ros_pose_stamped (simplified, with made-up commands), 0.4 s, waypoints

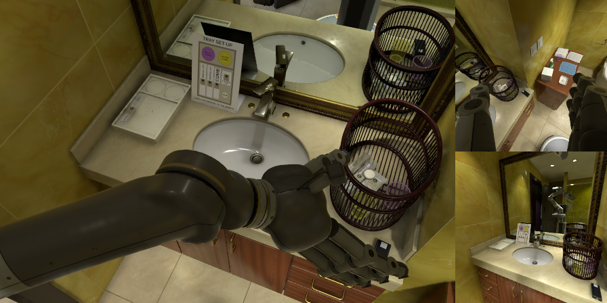R 374 -327 671, 26 -79 -56, -96 -23 -13, 152, tips 0 -92 176, 30 90 178, 0 90 178, -30 90 178. Base. Camera 115 -188 1184, 57 10 -82, 10 -99 -5
pose: {position: {x: 0.3736, y: -0.3273, z: 0.6710}, orientation: {x: 0.674, y: -0.569, z: 0.403, w: 0.244}}
gripper: {position: 0.1523}
thumb: {thumb_x: 0.0000, thumb_y: -0.0923, thumb_z: 0.1761}
index: {index_x: 0.0303, index_y: 0.0901, index_z: 0.1782}
middle: {middle_x: 0.0000, middle_y: 0.0901, middle_z: 0.1782}
ring: {ring_x: -0.0303, ring_y: 0.0901, ring_z: 0.1782}
base: {forward: 0.0000, left: 0.0000, turn_left: 0.000}

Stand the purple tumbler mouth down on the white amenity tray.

pose: {position: {x: 0.3736, y: -0.3273, z: 0.6715}, orientation: {x: 0.674, y: -0.570, z: 0.403, w: 0.244}}
base: {forward: 0.0136, left: 0.0001, turn_left: 0.009}
